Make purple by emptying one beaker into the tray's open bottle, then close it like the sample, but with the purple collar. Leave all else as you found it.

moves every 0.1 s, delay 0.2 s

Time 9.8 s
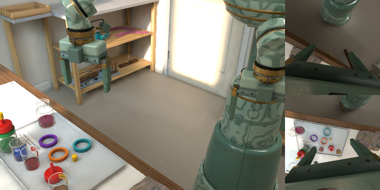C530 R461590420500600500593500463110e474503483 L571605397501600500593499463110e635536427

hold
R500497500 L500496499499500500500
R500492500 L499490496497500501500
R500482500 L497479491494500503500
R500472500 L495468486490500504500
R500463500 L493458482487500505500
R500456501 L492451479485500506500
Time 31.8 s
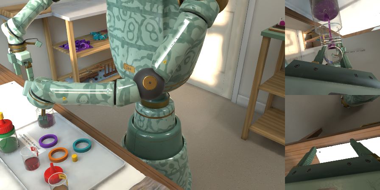C530 R371638529500600500572500431110e396558591 L411619465463540584410463478043e503593428

L500497498509500503500
L501497498510500503500
L501496498510500503500
L501496498511500503500
L501496498511500503500
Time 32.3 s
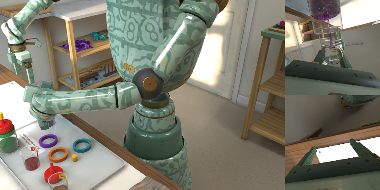C530 R371638529500600500572500431110e396558591 L412617464461524589412463472043e503594431

L501497497510500503500
L501497498508500502500
L501498499506500501500
L501499500503500501500
hold
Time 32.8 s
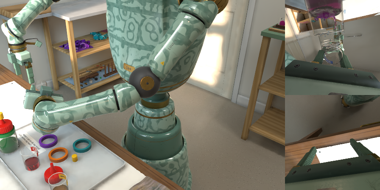C530 R371638529500600500572500431110e396558591 L412616463461506592413464465043e500593434

hold
hold
hold
hold
hold
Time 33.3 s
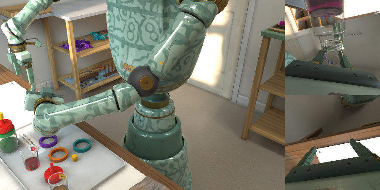C530 R371638529500600500572500431110e396558591 L412616463460504592414464464043e500593434

hold
hold
hold
hold
hold
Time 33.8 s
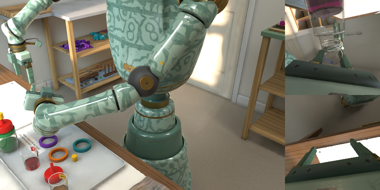C530 R371638529500600500572500431110e396558591 L412616463460504592414464465043e500593434

hold
L500500501494500498500
L500502503488500497500
L499503504482500495500
L499504505479500494500
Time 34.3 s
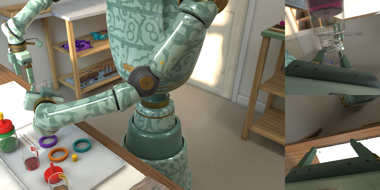C530 R371638529500600500572500431110e396558591 L412616463461510591413464467043e502594432

L499504504477500494500
L500505504478500494500
L500504503477500493500e497486485
L500503502477500493500e494483485
L500502501477500494500
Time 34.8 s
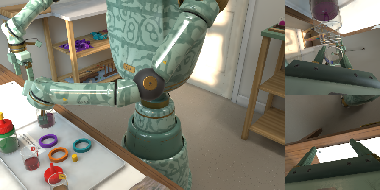C530 R371638529500600500572500431110e396558591 L411618466464547580409463481043e503590426

L500500502478500494500
L500494503484502498500
L499489502491504502500
L498486489492508506500
L497484473488512510500
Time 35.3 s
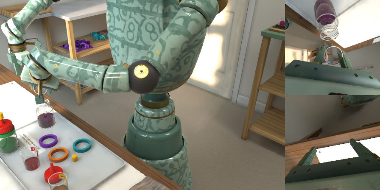C530 R371638529500600500572500431110e396558591 L411618467470575559406466495043e498583422

L497487458484515512500
L498492451481518513500
L498495449480520513500
L498496451480520512500
L498497452480520511500
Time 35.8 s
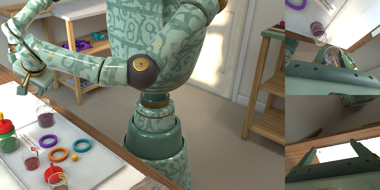C530 R371638529500600500572500431110e396558591 L409612448468583546418452529043e498575415

L498499452479521510500
L498502454479521509500
L498507454479522508500
L498517458479522506500
L499528464479522505500
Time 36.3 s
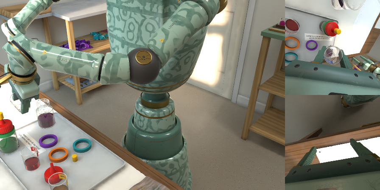C530 R371638529500600500572500431110e396558591 L408612424466590527446458573043e499571412

L500539478479522504500
L500546489480522504500
L499543497483519503500
L500535500487514501500
L501524500491509500500
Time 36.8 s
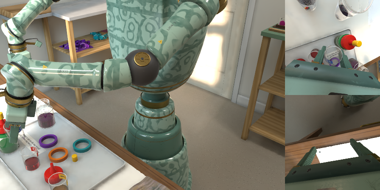C530 R371638529500600500572500431110e396558591 L408630410466594507484486598043e498576416

L500515500495506501500
L500510501497504501500
L501508501498502500500
L501505500498501500500
L500503500499501500500
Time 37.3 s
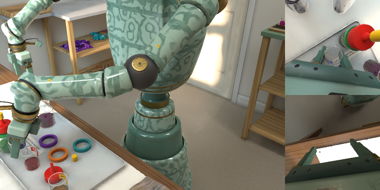C530 R371638529500600500572500431110e396558591 L408640410466594500498499600043e498578418

hold
hold
hold
hold
hold
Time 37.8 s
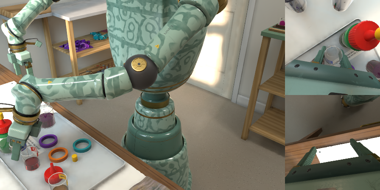C530 R371638529500600500572500431110e396558591 L408641410466594500499500600043e498578419

hold
L501499501
hold
L501499500
hold
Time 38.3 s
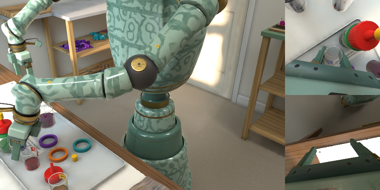C530 R371638529500600500572500431110e396558591 L408641410466594500499500600043e498579418

L500499500
hold
hold
hold
L500499500500500500514
